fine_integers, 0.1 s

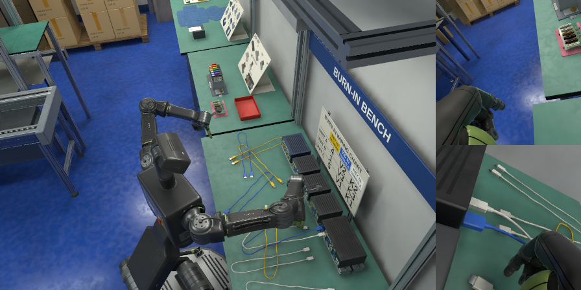R 518 -307 43, 7 -7 -99, -68 -73 0, 16, tips 14 25 125, 15 68 126, 6 43 74, -10 40 66, -22 39 60. L 428 401 201, 17 1 -99, 0 -100 -1, 72, tips 15 12 123, 15 -106 124, 6 -43 75, -10 -40 66, -21 -39 59. Base. Camera -217 -885 1498, 35 62 -70, 83 -55 -8
51830,-30675,4263,28831,-11299,1463,1570,1442,2515,12461,1502,6845,12574,616,4326,7428,-986,4014,6609,-2171,3921,5985,42819,40136,20148,-31241,-17,-2644,7178,1516,1227,12300,1546,-10555,12377,569,-4347,7470,-1002,-4023,6621,-2100,-3874,5924,0,0,0

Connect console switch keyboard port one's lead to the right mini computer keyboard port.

52113,-30943,3940,28835,-11297,1485,1552,1459,2508,12459,1487,6845,12570,654,4303,7398,-988,4019,6565,-2156,3922,5995,42819,40137,20149,-31240,-18,-2637,7186,1505,1199,12309,1540,-10562,12396,567,-4346,7461,-1008,-4037,6594,-2069,-3871,5922,8,-5,-1
